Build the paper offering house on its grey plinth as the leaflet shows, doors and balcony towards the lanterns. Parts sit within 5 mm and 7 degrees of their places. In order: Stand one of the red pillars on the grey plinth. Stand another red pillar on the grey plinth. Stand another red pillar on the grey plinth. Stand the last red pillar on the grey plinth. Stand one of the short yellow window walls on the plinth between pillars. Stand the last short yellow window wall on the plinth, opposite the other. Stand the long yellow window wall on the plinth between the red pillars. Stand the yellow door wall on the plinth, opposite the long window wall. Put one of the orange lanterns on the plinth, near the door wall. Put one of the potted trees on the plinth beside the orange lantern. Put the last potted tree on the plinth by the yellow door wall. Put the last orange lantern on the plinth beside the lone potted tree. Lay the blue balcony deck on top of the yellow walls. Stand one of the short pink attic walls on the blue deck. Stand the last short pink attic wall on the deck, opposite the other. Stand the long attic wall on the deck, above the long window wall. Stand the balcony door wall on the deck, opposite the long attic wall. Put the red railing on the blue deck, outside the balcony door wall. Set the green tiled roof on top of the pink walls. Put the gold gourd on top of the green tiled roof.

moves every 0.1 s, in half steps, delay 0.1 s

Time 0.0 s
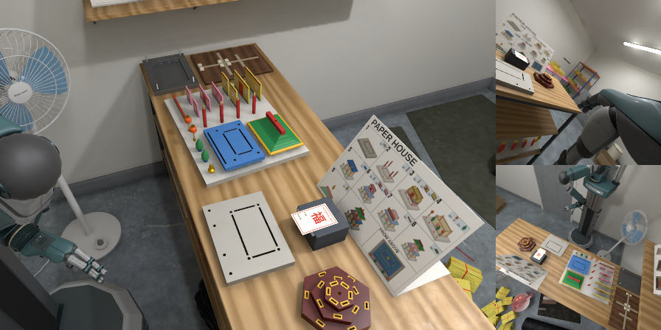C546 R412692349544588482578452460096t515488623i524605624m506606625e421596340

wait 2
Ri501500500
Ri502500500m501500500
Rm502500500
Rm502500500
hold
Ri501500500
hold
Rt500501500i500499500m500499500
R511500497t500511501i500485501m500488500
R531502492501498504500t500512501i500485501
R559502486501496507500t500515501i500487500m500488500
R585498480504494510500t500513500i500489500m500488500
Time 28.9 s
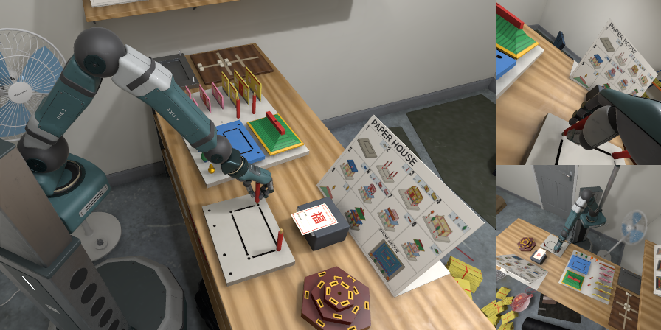C546 R514713423500600500600500503007t515535624i524556625m506558625e430592417

Rt500503499
hold
R500500500501502499500
R501500499503504497500
R503500500504504499500
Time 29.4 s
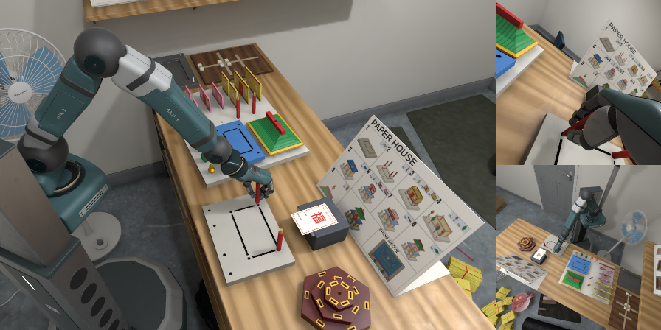C546 R514714423501600501600499502007t515535624i524556625m507558625e430592417

R503502500503504500500
R500504500
R500506500
R500512500
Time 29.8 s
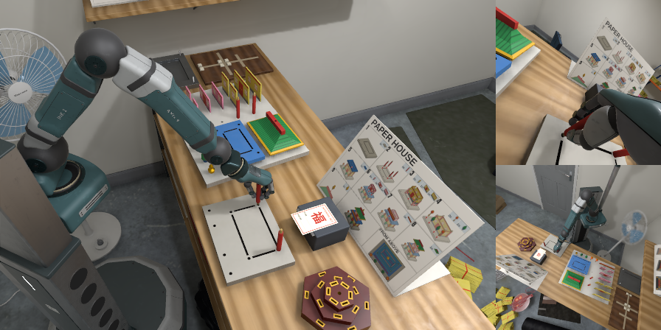C546 R514714423501600502600499500007t515535624i524556625m507558625e430593417

R500514500
R500516500
R500514500
R500508500
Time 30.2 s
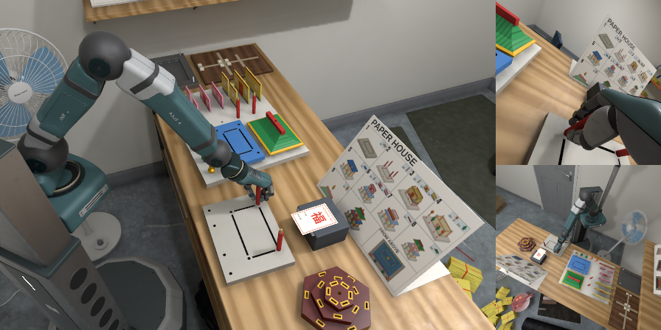C546 R514717423501600502600499500007t515535624i524556625m507558625e433594417

hold
hold
Rt500502500i500499500m500499500
Rt500501500i500499500m500499500
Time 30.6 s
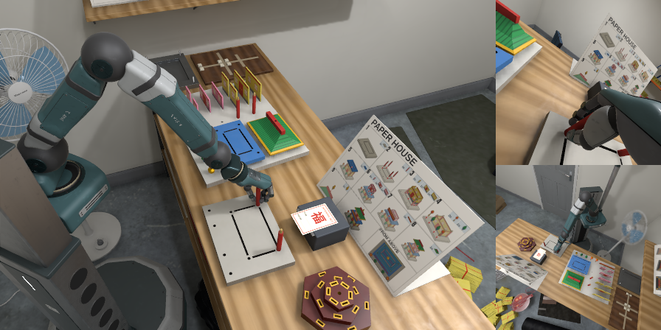C546 R514718423501600502600499500007t515535624i524556625m507558625e433595417

R500500500t500498500i500502500m500502500
Rt500496500i500505500m500504500
Rt500493500i501511500m500508500
Ri500509500
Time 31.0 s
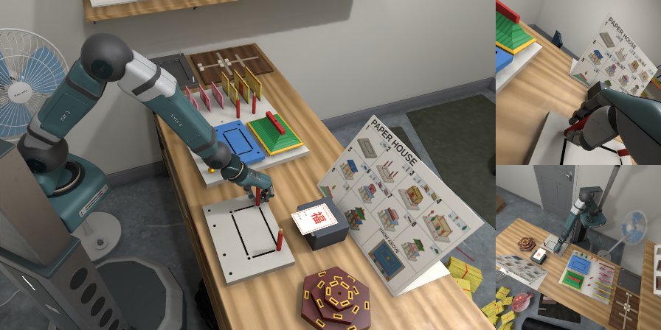C546 R514718423501600502600499500013t515532624i524559626m507561626e433595417

Rt500497500i500505500m500504500
Rm500501500
R500490500i500499500
R500470500
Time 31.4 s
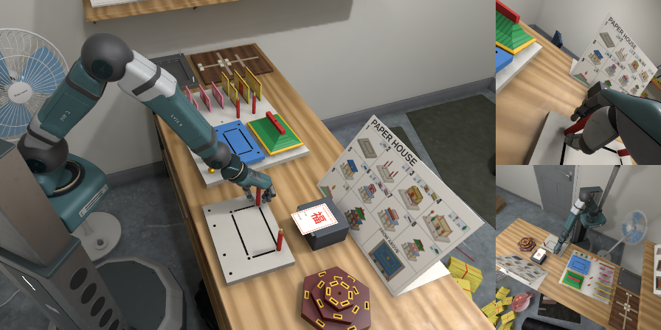C546 R514718423501600502600499500023t515528624i524566626m507566626e432594417

R500446500
R500426500
R499418507
R496422521500496500500
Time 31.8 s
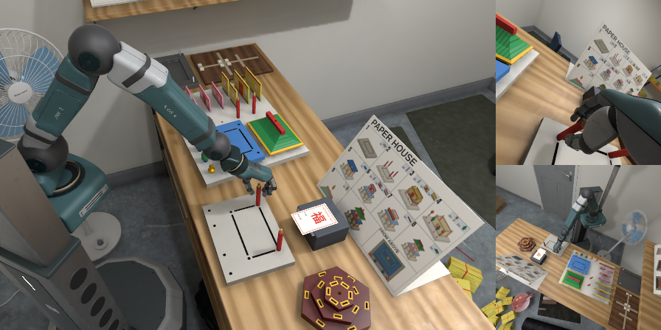C546 R514705423501600502600499500023t515528624i524565626m507566626e423587417

R494440548500490500500
R490466581500482500500
R486484602499478501500
R486492610500476500500
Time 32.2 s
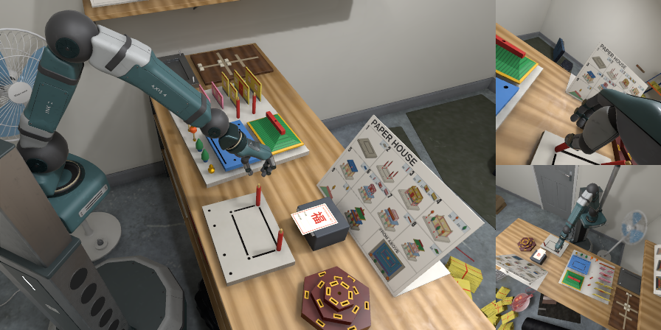C546 R512695435501600502600499510023t515528624i524565626m507566626e418584421

R484496612500478500500
R483500613500478500500
R483500613500476500500
R483500616500476500500
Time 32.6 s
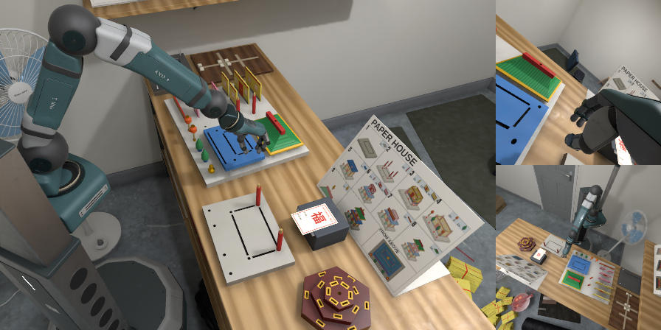C546 R509694458501600501596499527023t515528624i524565626m507566626e417585428

R481500615501478501500
R483500613500478500500
R483498613500478500500
R483500613500480500500
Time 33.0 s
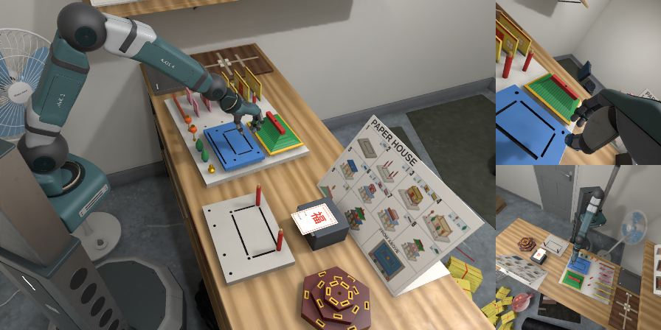C546 R506694482500600501590499543023t515528624i524565626m507566626e419588436

R483500613500480500500
R481500612500480500500
R481500612500482500500
R481502612500482500500
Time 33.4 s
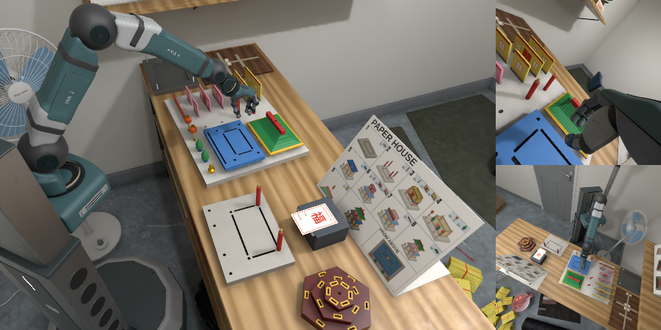C546 R503693505500600500583500556023t515528624i524565626m507566626e421593446

R481504612501482499500
R481508609501484499500
R484510592500486500500
R489516565500490500500
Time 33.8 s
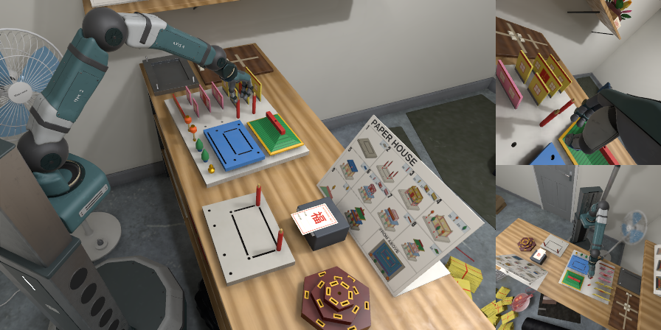C546 R500695528500600500575500566023t515528624i524565626m507566626e423600456

R493514538
hold
R499502504501500499500
hold
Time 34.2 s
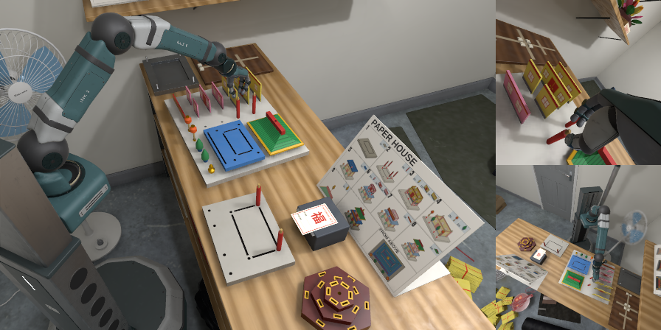C546 R499697534500600500573500568023t515528624i524565626m507566626e423603459

hold
R499514499
R497532497
R499554499
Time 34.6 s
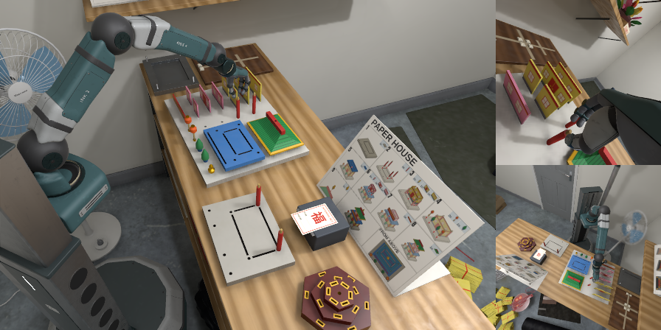C546 R498699534500600500573500568023t515528624i524565626m507566626e424604460

R500568500
R501568499
R500560497
R499546499
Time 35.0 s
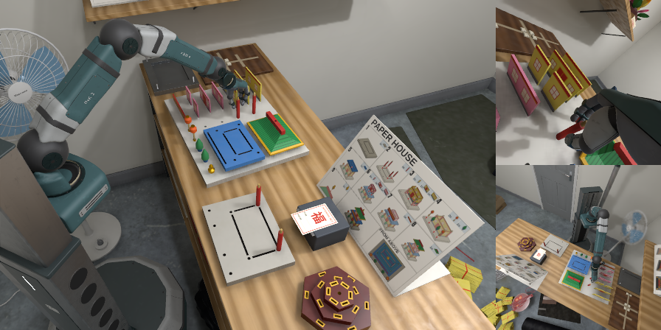C546 R499713534500600500573500568023t515528624i524565626m507566626e427610463

R500532500
R500516500
hold
hold
